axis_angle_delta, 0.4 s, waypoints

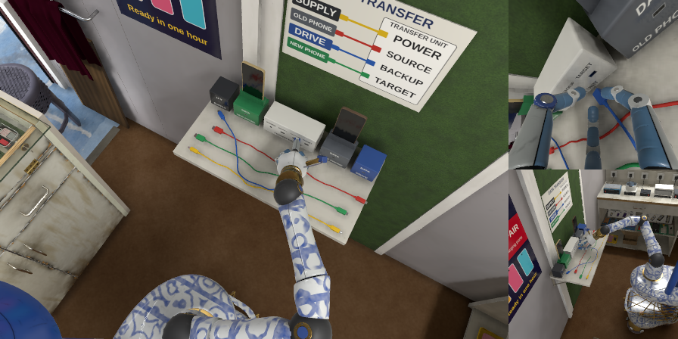R 669 -15 30, 77 23 -59, -56 -18 -81, 28, tips 0 -22 147, 19 11 147, -20 11 147. Base. Camera 127 -157 1089, 37 19 -91, 48 -88 1

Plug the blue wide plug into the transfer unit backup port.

position: 0.3 0.1 -1.4; rotation: 0.36 -0.20 0.91 0.2; gripper: 2.9; index: 0.0 0.0 0.0; middle: 0.0 0.0 0.0
base: 0.0 0.0 0.0
